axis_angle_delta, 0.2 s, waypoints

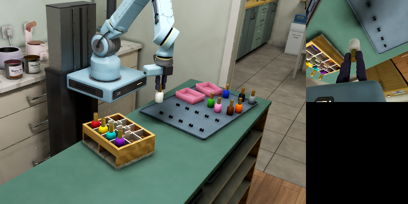R 513 -205 1054, 0 1 -100, 47 88 1, 14. Base. Camera 1105 -1252 1524, -47 78 -41, 84 54 7

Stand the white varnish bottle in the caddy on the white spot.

position: -5.5 -14.4 0.8; rotation: -0.02 0.00 -1.00 16.9; gripper: 0.0
base: 0.0 0.0 0.0
